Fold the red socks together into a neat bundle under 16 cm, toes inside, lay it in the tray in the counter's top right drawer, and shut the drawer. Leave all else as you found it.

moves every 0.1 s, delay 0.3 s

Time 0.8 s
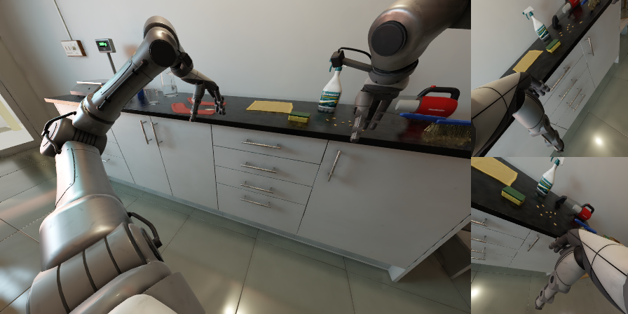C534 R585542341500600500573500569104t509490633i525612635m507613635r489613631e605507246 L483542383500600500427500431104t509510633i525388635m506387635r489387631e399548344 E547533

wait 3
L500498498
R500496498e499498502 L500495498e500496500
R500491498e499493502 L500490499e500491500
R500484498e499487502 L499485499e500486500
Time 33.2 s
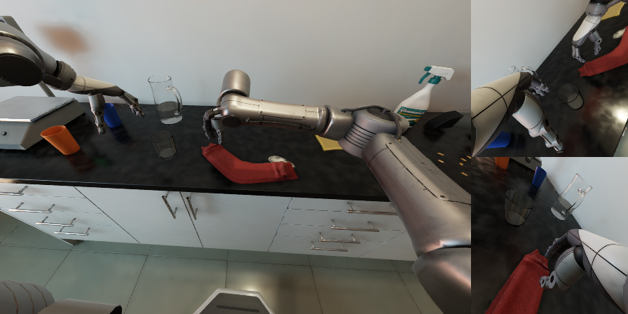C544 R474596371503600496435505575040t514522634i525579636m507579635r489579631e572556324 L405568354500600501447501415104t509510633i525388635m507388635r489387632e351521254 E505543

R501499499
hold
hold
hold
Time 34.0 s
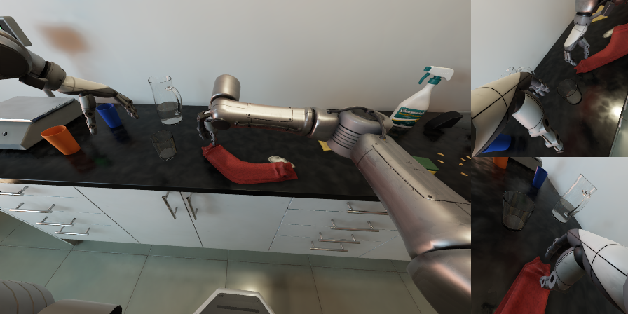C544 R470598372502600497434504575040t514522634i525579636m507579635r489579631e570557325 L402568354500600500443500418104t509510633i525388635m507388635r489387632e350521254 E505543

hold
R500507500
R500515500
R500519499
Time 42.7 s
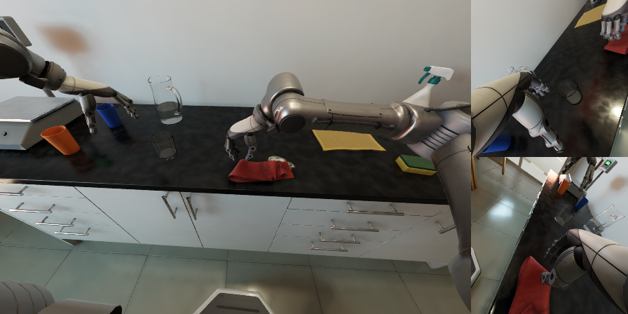C544 R499593341508600497407509535025t515530634i525571636m507571635r489572631e605549313 L402568354500600500443500418104t509510633i525388635m507388635r489387632e350521254 E505543

R501499499
R501500499500501500500t500499500i500501500m500501500r500501500
R502509502500504500500t499495500i500505500m500505500r500505500
R504519506500508500500t499492500i500508500m500508500r500508500
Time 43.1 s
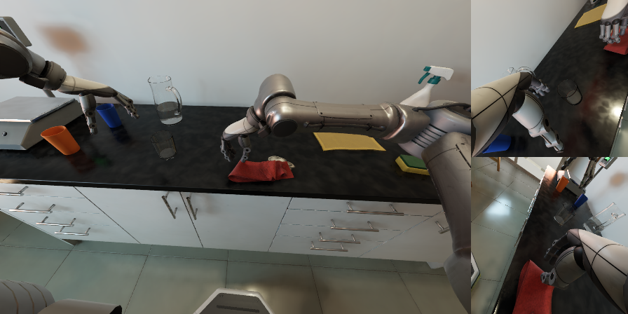C543 R498593341508600497407509535025t515530634i525571636m507571635r489572631e603549314 L402568354500600500443500418104t509510633i525388635m507388635r489387632e350521254 E505543

R506524507500510500500t499491500i500509500m500509500r500509500
R506524506500509500500
R503522503501505500500
R501520501501502500500
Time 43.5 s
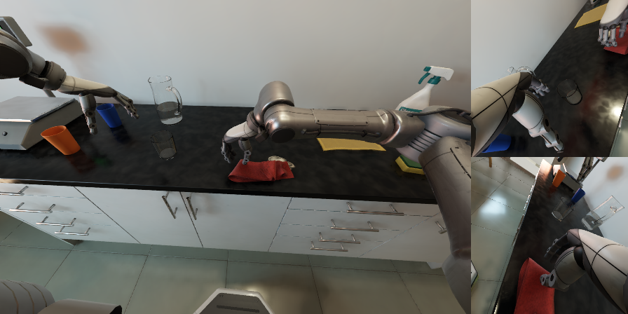C543 R499600343508600496411509545039t514523634i525579636m507579635r489579631e604553313 L402568354500600500443500418104t509510633i525388635m507388635r489387632e350521254 E505543

R501512499
hold
hold
Rt500499500
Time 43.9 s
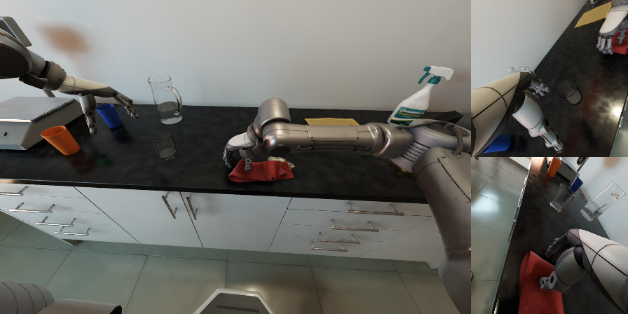C544 R500608344508600496413509549045t514520634i525582636m507582635r489582631e604559313 L402568354500600500443500418104t509510633i525388635m507388635r489387632e350521254 E505543

R501500499
Rt500501500i500499500m500499500
Rt501505500i500495500m500496500r500496500
Ri500494500m500495500
Rt501505500i500494500m500495500r500495500
Rt501504500i500494500m500495500r500496500
Rt501504500i500494500m500495500r500496500
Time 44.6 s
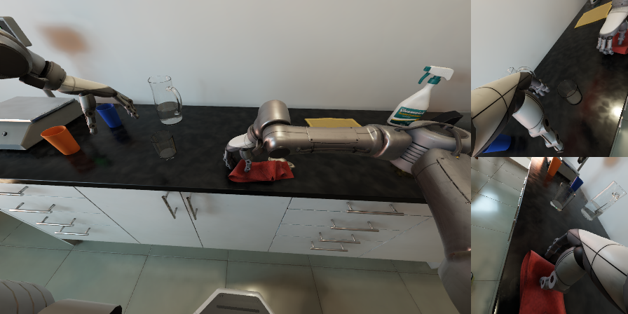C543 R500608344508600496413509549039t514523634i525578636m507578635r489579631e604560313 L402568354500600500443500418104t509510633i525388635m507388635r489387632e350521254 E505543

Rt501504500i500494500m500495500r500496500
Rt501505500i500494500m500495500r500496500
Rt501505500i500494500m500495500r500496500
Rt501505500i500494500m500495500r500496500
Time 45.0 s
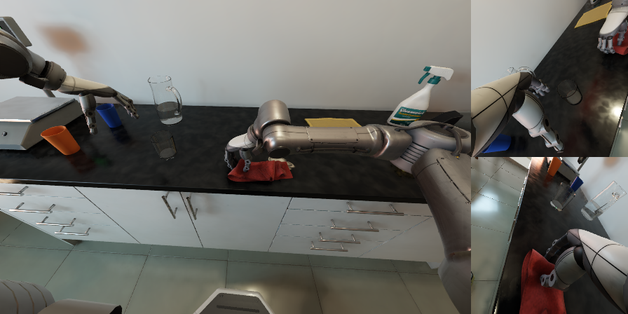C543 R500608344508600496413509549029t515527634i525571636m507572635r489574631e604559313 L402568354500600500443500418104t509510633i525388635m507388635r489387632e350521254 E505543

Rt501505500i500494500m500495500r500496500
Rt501506500i500494500m500495500r500496500
Rt501506500i500493500m500495500r500496500
Rt501507500i500493500m500494500r500496500
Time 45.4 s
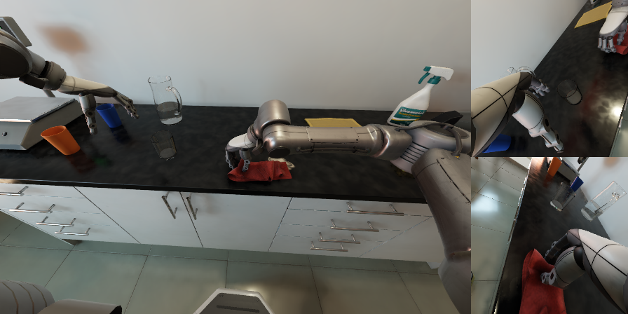C543 R500608344508600496413509549018t515531635i525564636m507566636r489569631e604559313 L402568354500600500443500418104t509510633i525388635m507388635r489387632e350521254 E505543

Rt501507499i500492499m500494499r500496500
Rt501508499i499492498m500494499r500496500
Rt501504499m500494500r500496500
Rm500495500r500496500
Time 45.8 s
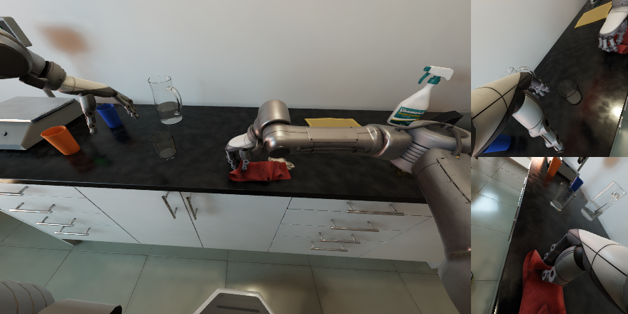C543 R500608344508600496413509549008t516534635i526557637m507560636r489565631e604559313 L402568354500600500443500418104t509510633i525388635m507388635r489387632e350521254 E505543

Rm500494500r500495500
Rt501508499m500498499r500494500
R501500499t502514497i498494498m499497498r500492500
Rt502520495i497490497m499495497
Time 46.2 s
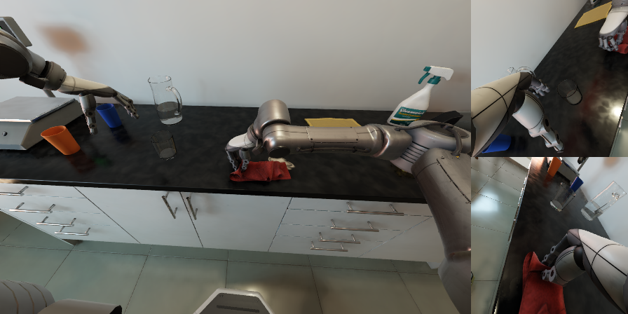C543 R500608344508600496413509549006t516533635i526555636m507556637r489560631e604559313 L402568354500600500443500418104t509510633i525388635m507388635r489387632e350521254 E505543

Rt502521494i497489496m499494497
R504493500501497502500t502520494
R508484501502494505500t502520494
R514474502504490508500t502520494i497489496m500493497e522487487
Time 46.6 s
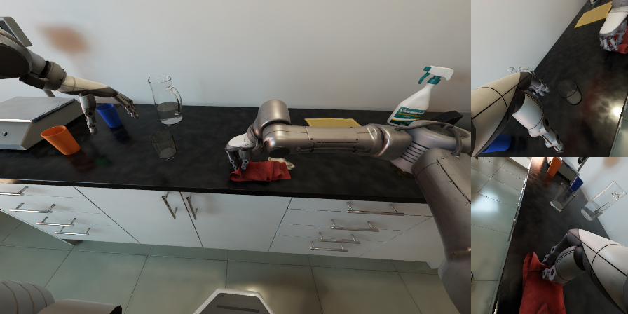C543 R500608344508600496413509549004t516535636i525555636m506557636r489553632e604559313 L402568354500600500443500418104t509510633i525388635m507388635r489387632e350521254 E505543

R521467502504487510500t502520494e528485482 Le501499502
R525468502504486512500t502520494e530489478 Le501497503
R527475501504486513500t502520493e530496476
R529482500503486513500t502520493e529503475
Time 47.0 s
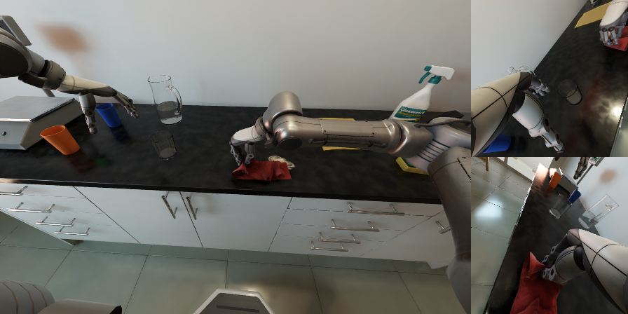C544 R504598346498600501407498537004t516536636i525554636m507557637r489553632e612554308 L402567354500600500443500418104t509510633i525388635m507388635r489387632e350521254 E505543

R531485500502486513500t502520493
R531489499501486513500t502520494i498489496m499492496
R529493499501486512500t502520494
R525498499500485511500t502520494
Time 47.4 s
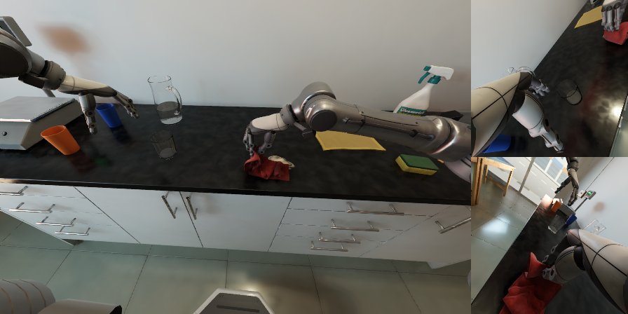C543 R515590346479598503404479517003t516536635i525555636m507557637r489553632e625554297 L402567354500600500443500418104t509510633i525388635m507388635r489387632e350521254 E505543

R522501500499483510500t502520494
R519504500498482510500t502520494
R518506500498483509500t502520494
R517508500498483509500t502520494
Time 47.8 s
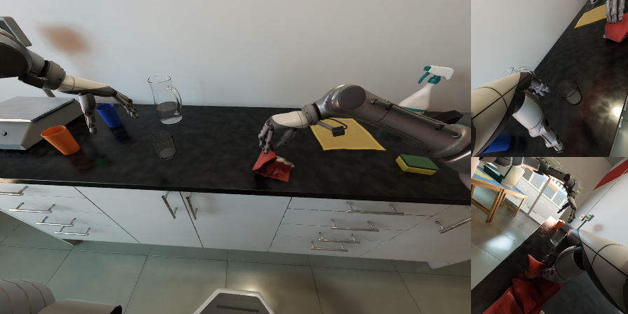C543 R525588346463593498407463496003t516536635i526554636m507557637r489553632e629563292 L402567354500600500443500418104t509510633i525388635m507388635r489387632e350521254 E505543

R515509500498483508500t502520494
R514511500498487507500t502520494r500499500
R514513499498492506500t502520494e493511504
R514517498498496505500t502520494e497512499
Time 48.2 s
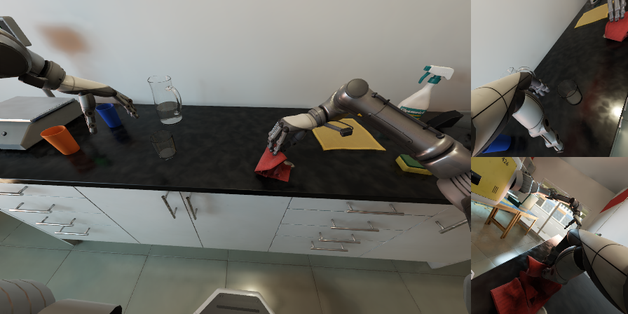C543 R532591346452587486417450475003t516536635i526554636m507557637r489553632e625573294 L402567354500600500443500418104t509510633i525388635m507388635r489387632e350521254 E505543

R513519499499498504500t502520494
R509515499499499502500t502520494
R504506499t502520494
Rt502520494
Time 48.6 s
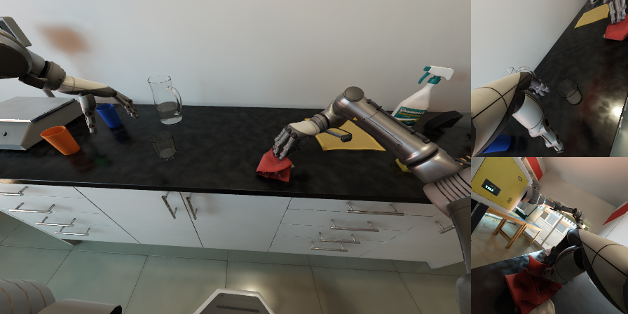C543 R537598346447582480423443470003t516537635i526554636m507557637r489552632e624579293 L402568354500600500443500418104t509510633i525388635m507388635r489387632e350521254 E505543

Rt502520493
Rt502520493
Rt502516495i497493497m499495497r500503500 L509499498500498500500
R501500499t500504497i499505500m500506498r500510500 L520500497500497500500
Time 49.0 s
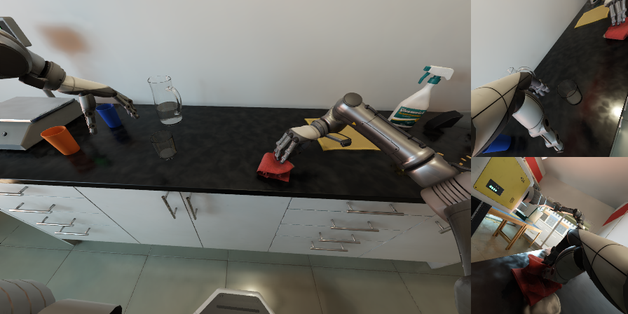C543 R538599346447582479424443470003t516537636i526554636m507557637r489552632e624580292 L402568354500600500443500418104t509510633i525388635m507388635r489387632e350521254 E505543

R507499500501502498500t499493499i500512499m500516499r500524502 L534502497500495501500
R514497501501505495500t499490499i501521501m500516499r500517500 L545503496500493501500
R523494502502509492500t498489500i500523499m500513500r500510499 L551503495501493500500
R529493503503511490500t499494500i499513499m500505500r500504498 L553503495501493500500
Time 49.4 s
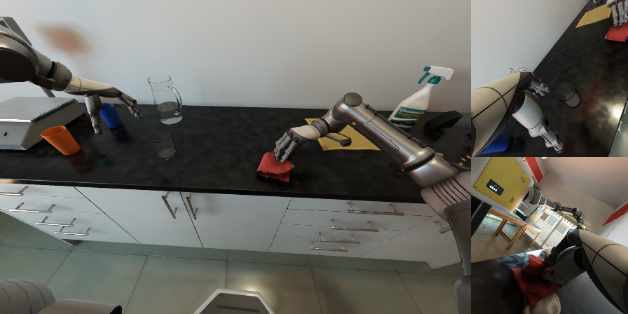C543 R539600346447583480423444471008t516536634i525558637m507563635r489562632e625579292 L410568353500600500447500415104t509510633i525388635m507388635r489387632e351521256 E505543

R531492503503513491500i499503499e521478480 L553504495500492499500
R529492504502515493500t500501500i500497500 L553504495500492499500
R527492504501517496500t500501500i500498500 L553504495500492500500e520495543
R526491504500518498500 L553504496500492500500e525494546
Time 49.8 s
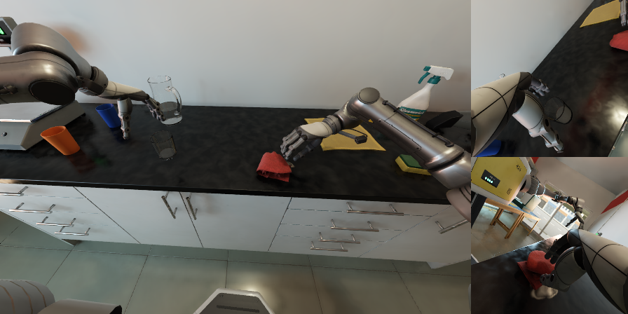C543 R550597348456589490412455482034t514526634i525577635m507575636r489574631e633572285 L431570352500600500457500410104t509510633i525388635m507388635r489387632e354520269 E505543

R525491504500518499500 L553504496501492499500
R525491504500518499500 L553504495501493499500
R524491504500518498500 L552504495500492500500
R524491503499518498500 L552505495500492500500e545494547
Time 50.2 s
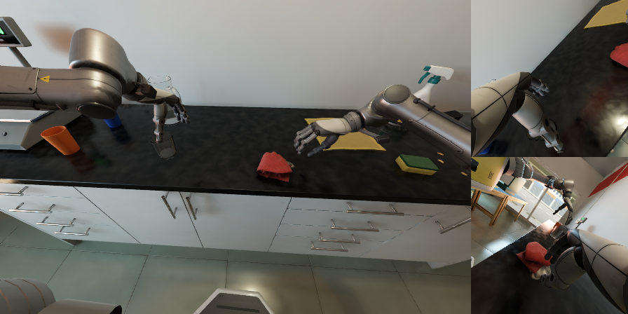C543 R561594351459591501409459505032t515527634i525575635m507575636r489575631e640565274 L454572351500600500468500405104t509510633i525388635m507388635r489387632e364518287 E505543

R524491504500518499500 L552506495500492500500e549494544
R523491504500518499500 L552506495500492499500e552496540
R523491504500518499500 L551507496500494499500e554500536
R523491504500518498500 L550508496e553501531
